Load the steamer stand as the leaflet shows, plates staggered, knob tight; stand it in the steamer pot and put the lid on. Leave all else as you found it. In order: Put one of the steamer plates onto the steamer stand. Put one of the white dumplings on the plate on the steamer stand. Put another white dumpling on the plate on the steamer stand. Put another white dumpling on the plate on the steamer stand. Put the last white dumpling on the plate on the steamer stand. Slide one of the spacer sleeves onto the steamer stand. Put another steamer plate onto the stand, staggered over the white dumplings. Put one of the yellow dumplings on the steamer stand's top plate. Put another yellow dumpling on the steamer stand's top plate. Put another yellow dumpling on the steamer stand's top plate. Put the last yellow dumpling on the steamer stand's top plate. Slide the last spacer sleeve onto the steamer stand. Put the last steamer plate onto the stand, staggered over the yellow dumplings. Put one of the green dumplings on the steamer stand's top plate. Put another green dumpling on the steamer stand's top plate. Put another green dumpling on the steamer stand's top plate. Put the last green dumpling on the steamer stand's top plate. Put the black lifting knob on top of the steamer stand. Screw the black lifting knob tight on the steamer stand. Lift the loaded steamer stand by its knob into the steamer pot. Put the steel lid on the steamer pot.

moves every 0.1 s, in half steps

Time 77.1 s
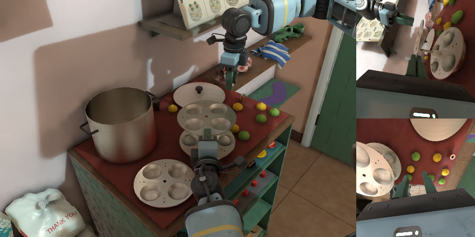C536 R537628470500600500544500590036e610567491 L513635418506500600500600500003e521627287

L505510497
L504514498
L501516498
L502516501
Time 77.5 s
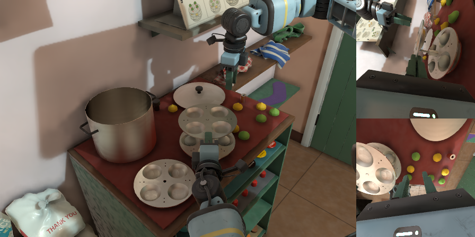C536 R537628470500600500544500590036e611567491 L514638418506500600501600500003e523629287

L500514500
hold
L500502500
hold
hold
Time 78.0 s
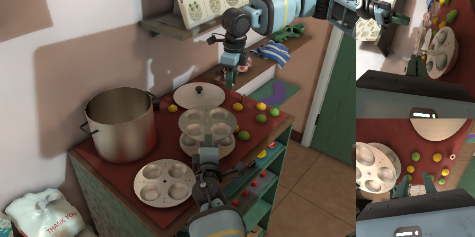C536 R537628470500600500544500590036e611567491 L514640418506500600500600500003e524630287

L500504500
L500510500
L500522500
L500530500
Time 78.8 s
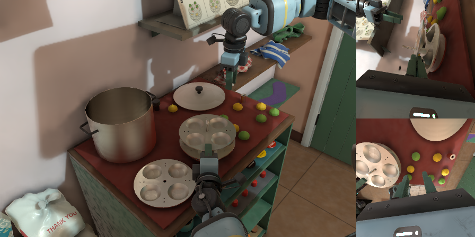C536 R537628470500600500544500590036e610567491 L513650418506500600501600500003e530635289

L500506500
L502502501500500500513
hold
L500500500
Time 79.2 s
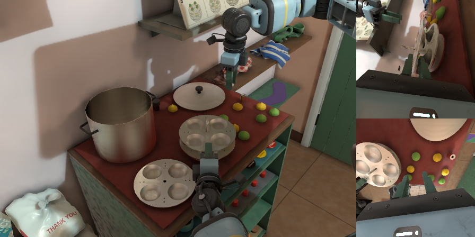C536 R537628470500600500544500590036e610567491 L514650418506500600500600500016e530635290

hold
L500500497
L500500487
L499500476
L496500466500498500500
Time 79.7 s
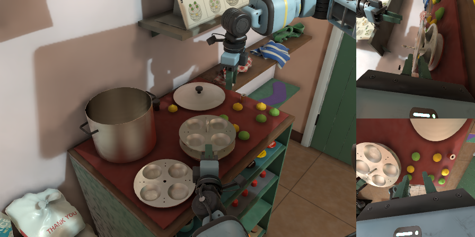C536 R537628470500600500544500590036e610567491 L514650415506500600500600500016e530635287

L496500461500494500500
L496502463498484499500
L495502465496472499500
L496502466494466498500
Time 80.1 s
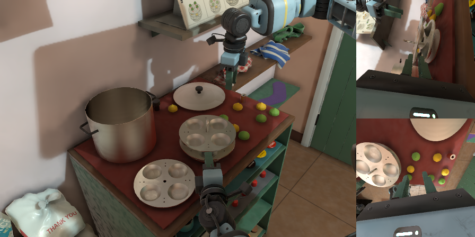C536 R537628470500600500544500590036e610567491 L513650407494502600501600498016e534637278

L499502466495466496500
L501502470495466496500
L501504470494464498500
L501504473494464498500
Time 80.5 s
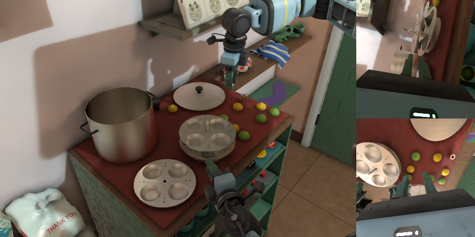C536 R537628470500600500544500590036e611567491 L512651400468506595505600495016e546643272

R500502500 L501506473494464498500e567526500
R502510494500498500500 L500504474494466498500
R506522489500496503512 L499504476495466496500
R512542479502492504500 L499506479497464498500
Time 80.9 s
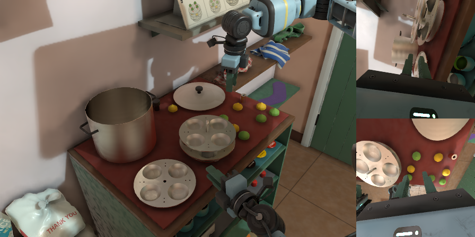C536 R537630469499600500543500590036e611568491 L512652394445512583509599492016e560648273

R519560469504488508500 L498506480496464499500
R520576462504486511500 L494506482494464498500
R518582461504484514500 L490506487494464498500
R511582467504482514500 L484508495494466498500
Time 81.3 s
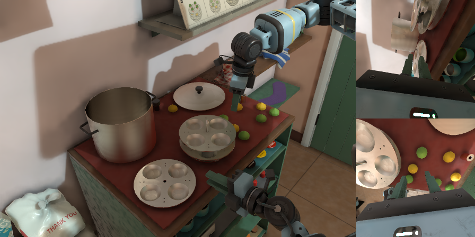C536 R541646461491600503534500594048e613572491 L511653390425515565512599491016e575652281

R503574477503484512500e496516499 L480506499495470496500
R499554489501490508500 L481506505497480498500
R497532498 L484504508498490499500
R497516500 L491502505
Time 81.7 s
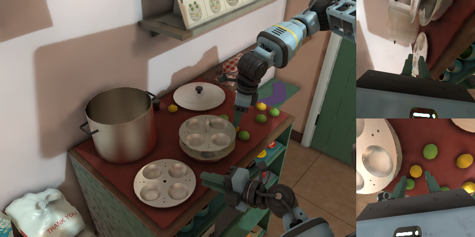C536 R541658458485599504526500597048e612576491 L507655391416518552516598491016e580652290

hold
hold
hold
R500506500
R497516500500500500497
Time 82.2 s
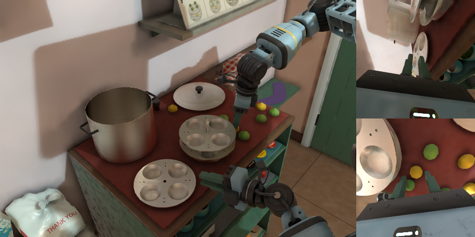C536 R541659458485599504526500597048e612576491 L507655391416518551516598491016e580652291

R496528502
R496534502500500500497
R497530500
R497520500500500500497
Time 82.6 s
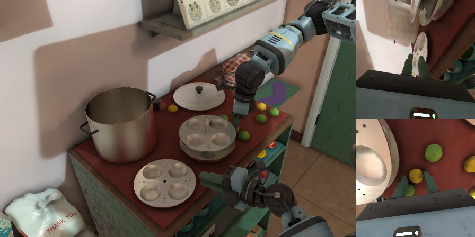C536 R540666459485599504526500597042e609578490 L507655391416518551516598491016e580652290

R499510502
R500502500500500500497
R500500500
R500500500500500500497
hold
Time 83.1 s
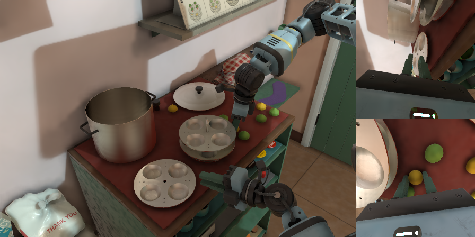C536 R540667459485599504526500597036e609579490 L507655391416518551516598491016e580652290

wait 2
R500500500500500500497
R500500500500500500496
R500500500500500500508
hold
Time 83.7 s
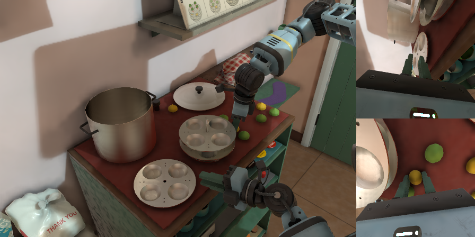C536 R540667459485599504526500597032e609579490 L507655391416518551516598491016e580652290

R500500500500500500508
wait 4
R500488500
R500470500
R500446500
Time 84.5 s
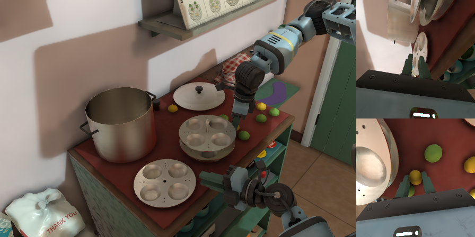C536 R540664459485599504526500597032e610578490 L507655391416518551516598491016e580652290

R496426499
R486418489
R472420478e476474498
R450438463e444478494
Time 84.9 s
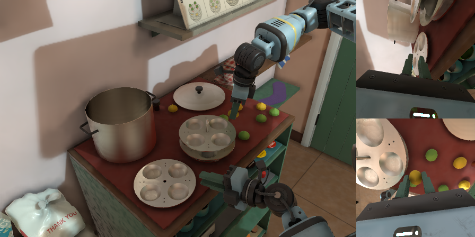C536 R537647456485599504526500597032e610573491 L507655391416518551516598491016e580652290

R436460452e423488487
R442490457e424496483
R458510469e446506485
R478522483e467510489
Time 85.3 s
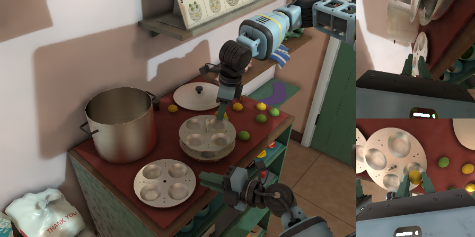C536 R525643447486599504526500597032e595572488 L507655391416518551516598491016e580652291

R492524494e488510496
R500518500
R500504500
hold
hold
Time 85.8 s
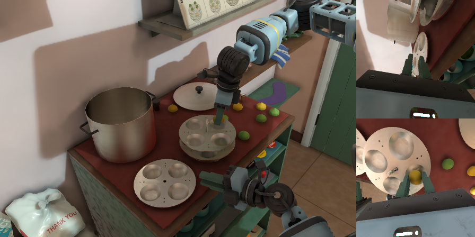C536 R524647447485599504526500597032e593573487 L507655391416518551516598491016e580652290

R500510500
R498518499
R498514499
R500504500502500501511
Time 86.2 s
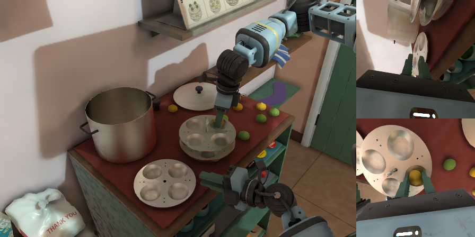C536 R524649446485599504526500597032e593574487 L507655391416518551516598491016e580652290

hold
hold
hold
R500498500
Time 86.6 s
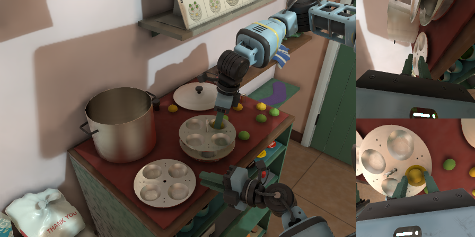C536 R524649446485599504526500597043e593574487 L507655391416518551516598491016e580652290

R502488501
R504478501
R509470507500498497500
R517470521499496494505
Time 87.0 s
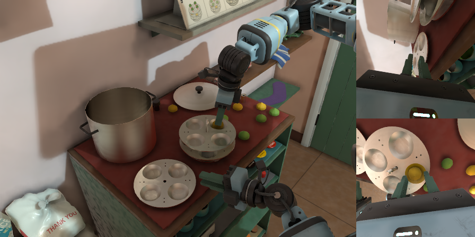C536 R525645447485599504525500597043e595573487 L507655391416518551516598491016e580652290

R529480546498496493500
R538496571498496493500
R542510585498496493500
R544518589498496493500
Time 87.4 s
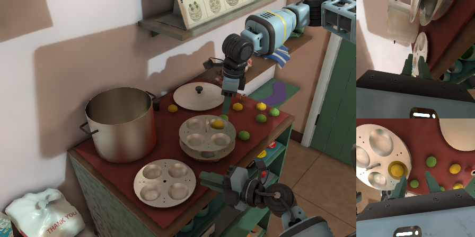C536 R533643461490599502522500598048e606572490 L507655391416518551516598491016e580652290

R544522589501496493500e556496506
R541526589501496493500
R540530588499496494500
R541536584499496494500
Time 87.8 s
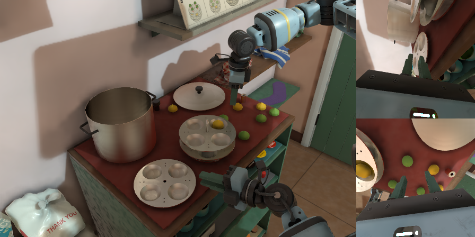C536 R542649480495600501519500598048e618572491 L507655391416518551516598491016e580652290

R535540571501496493500
R528542555501496493500
R516538531499498494500
R504528511500498497500
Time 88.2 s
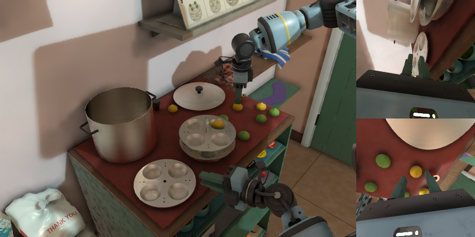C536 R548657492500600500516500599048e620574491 L507655391416518551516598491016e580652290

R502516501
R500504500
hold
hold
R500500500
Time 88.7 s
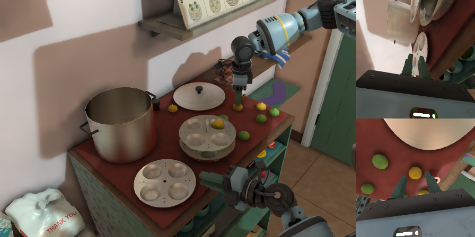C536 R549659492500600500516500599048e619574491 L507655391416518551516598491016e580652290

R500502500500500500497
R501514498
R504528495500500500497
R502536497
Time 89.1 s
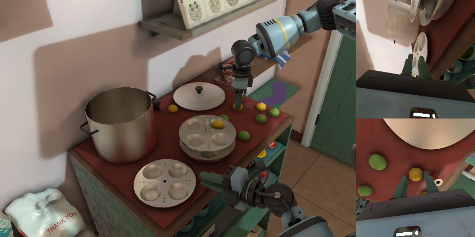C536 R549664492501600500516500599042e618575491 L507655391416518551516598491016e580652290

R500532500500500500497
R500520500
R500506500500500500497
hold
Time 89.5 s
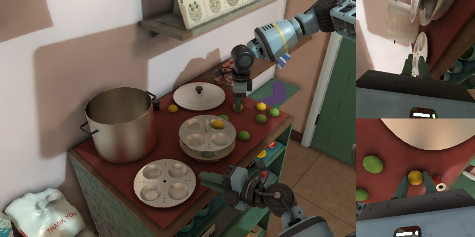C536 R549667492501600500516500599037e617577491 L507655391416518551516598491016e580652290

hold
R500500500499500502497
hold
hold
hold
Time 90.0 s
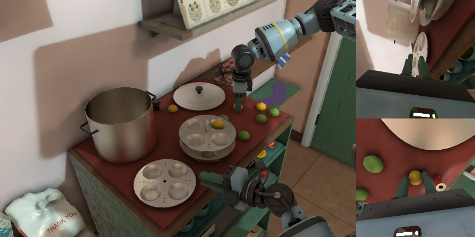C536 R549667492500600499516501599034e617577491 L507655391416518551516598491016e580652290

R500500500501500498497
R500500500501500498496
R500500500500500500508
hold
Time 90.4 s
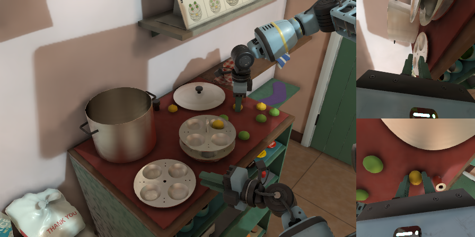C536 R549667492500600500516500599032e617577491 L507655391416518551516598491016e580652290

R500500500500500500508
hold
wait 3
R500488500
R497474498e504486501
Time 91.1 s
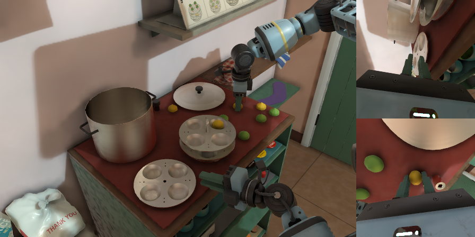C536 R549665492501600500516500599031e617577491 L507655391416518551516598491016e580652290

R486460486
R470454471
R449454452500500500500
R435454438
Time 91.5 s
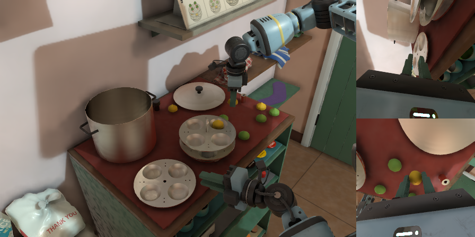C536 R541656484500600500516500599031e614574491 L507655391416518551516598491016e580652290

R429458428
R429464428e425490489
R429470426e423488485
R430472424e424492480
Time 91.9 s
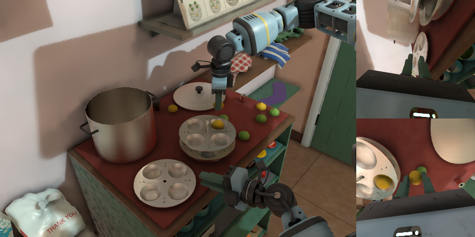C536 R525648468500600500516500599031e598572488 L507655391416518551516598491016e580652290

R433474421e419494474
R435478418
R438482415
R443486411
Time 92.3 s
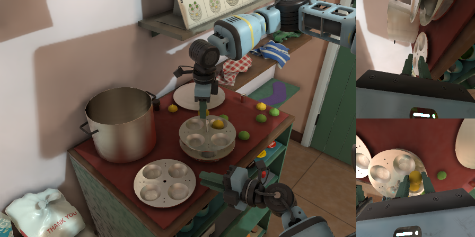C536 R511643450500600500516500599031e581572482 L507655391416518551516598491016e580652291

R452492406e430498457
R462496403e435496456
R479504414
R494514434
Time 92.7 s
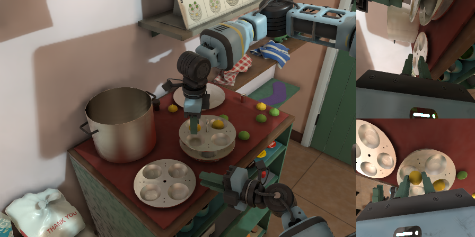C536 R504644430500600500516499599031e567572473 L507655391416518551516598491016e580652291

R499520463
R501522486
R501516498
hold
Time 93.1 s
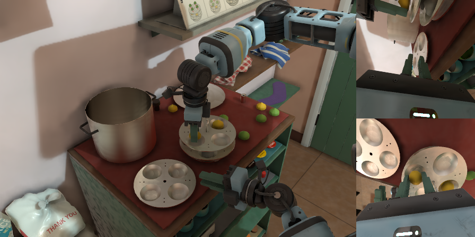C536 R504647427500600500516500599031e565574471 L507655391416518551516598491016e580652291

R500500500
hold
R500500500
R501508498
R501516498
R501514498
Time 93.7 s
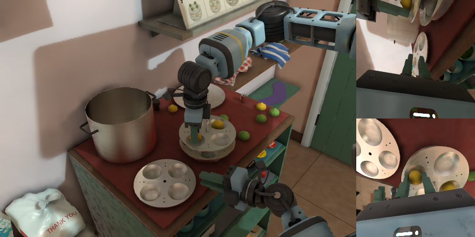C536 R504649427500600500516500599031e564575470 L507655391416518551516598491016e580652290

R500506500500500500511
R500500500
hold
hold
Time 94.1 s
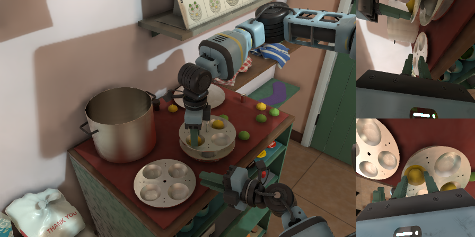C536 R504650427500600500516500599042e564575470 L507655391416518551516598491016e580652290

R500498500
R500488500
R499478502
R497468510499496507500
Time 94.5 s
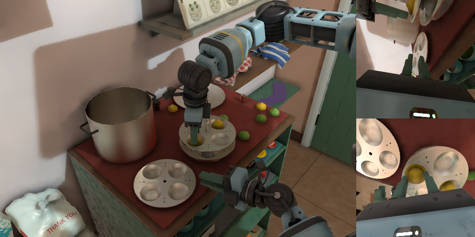C536 R504647427500600500516500599042e565574471 L507655391416518551516598491016e580652290

R497466526500492516505
R498472554501490521500e550480540
R496482579500490523500e564486545
R498494593500490523500e572498545
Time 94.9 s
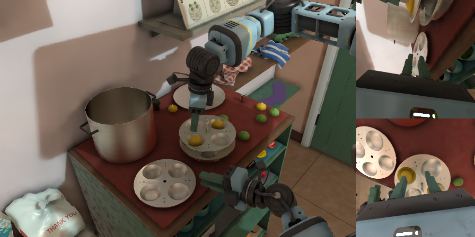C536 R504641438486599500509501600047e575571478 L507655391416518551516598491016e580652290

R497506597498490522500e570506538
R495518596499490520500
R492524596501490518500
R492530593501492518500
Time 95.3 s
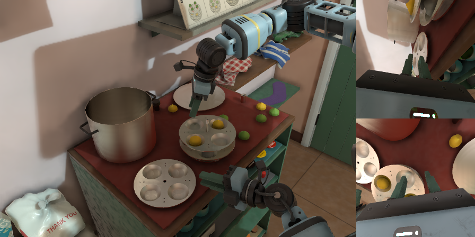C536 R503644459471596498501503600047e588573485 L507655391416518551516598491016e580652290

R489534591501492518500
R483540589501492518500
R477540587499492520500
R470534586501492521500e501520498
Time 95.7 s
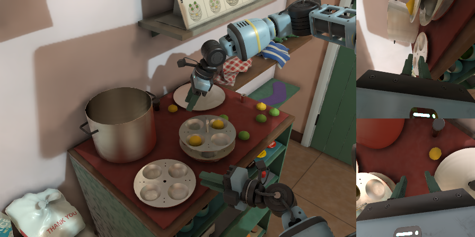C536 R499653478458591495494502600047e595579487 L507655391416518551516598491016e580652290

R461522581501492521500
R457512563502492520500
R462508544502492517500
R471508520501494511500
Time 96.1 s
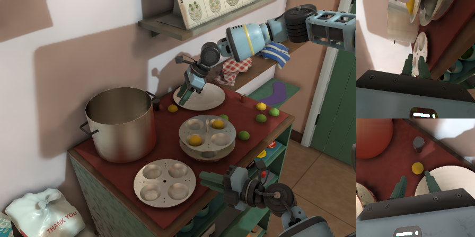C536 R491656493446584493487500599047e592583485 L507655391416518551516598491016e580652290

R482512506501498506500
hold
R497502500
hold
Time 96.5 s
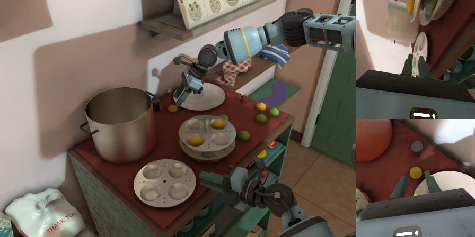C536 R489658494444583492486500599047e590585484 L507655391416518551516598491016e580652290

hold
R495508496
R489516494500500500497
R481528495
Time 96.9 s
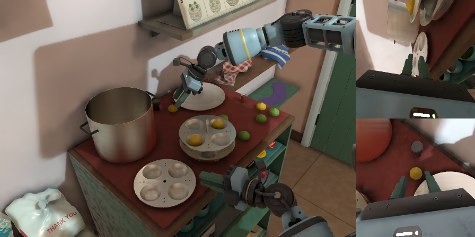C536 R487659493444583492486500599044e588586483 L507655391416518551516598491016e580652290

R477534497500500500497
R480530497
R487520497500500500497
R493510499
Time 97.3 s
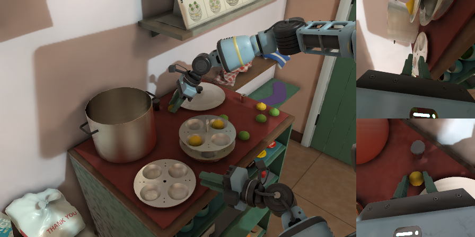C536 R483665492444583492486500599038e583591480 L507655391416518551516598491016e580652290

R497504500500500500497
hold
hold
hold
R500500500500500500497
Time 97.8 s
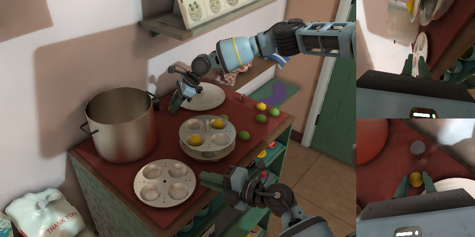C536 R483666492444583492486500599036e583591479 L507655391416518551516598491016e580652290

R500500500500500500496
R500500500500500500508
hold
R500500500500500500508
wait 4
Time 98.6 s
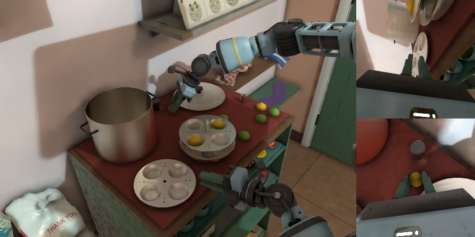C536 R483666492444583492486500599032e583591479 L507655391416518551516598491016e580652290

R500488500
R502476497
R507462485500496500500e516470515
R513454467500492500500
